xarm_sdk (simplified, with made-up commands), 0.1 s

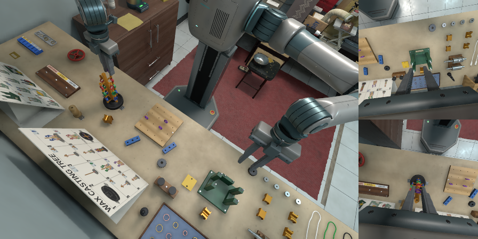R 592 -230 1069, 3 0 -100, 0 100 0, 21. L 606 454 1120, 26 0 -97, 0 100 0, 35. Base. Camera 906 287 1696, -44 -18 -88, -58 81 12
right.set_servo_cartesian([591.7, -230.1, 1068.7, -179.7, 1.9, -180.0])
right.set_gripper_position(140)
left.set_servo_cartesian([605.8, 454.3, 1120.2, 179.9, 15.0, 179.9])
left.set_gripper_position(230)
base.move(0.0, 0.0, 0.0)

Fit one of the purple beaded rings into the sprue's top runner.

right.set_servo_cartesian([591.1, -230.2, 1065.9, -180.2, 1.9, -180.0])
right.set_gripper_position(0)
left.set_servo_cartesian([605.6, 454.4, 1120.2, 179.9, 15.0, 179.9])
base.move(0.0, -0.1, 0.0)
